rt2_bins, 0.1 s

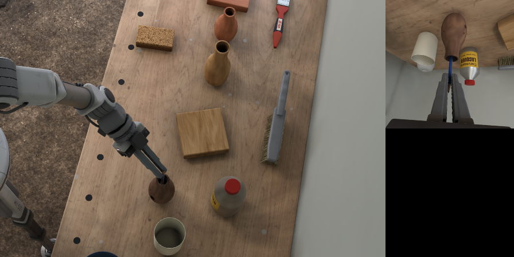R 560 67 184, 69 -31 -66, 40 92 -1, 6. Camera 623 -443 1698, 0 39 -92, 98 20 8

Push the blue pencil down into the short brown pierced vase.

0 128 128 124 128 128 128 235
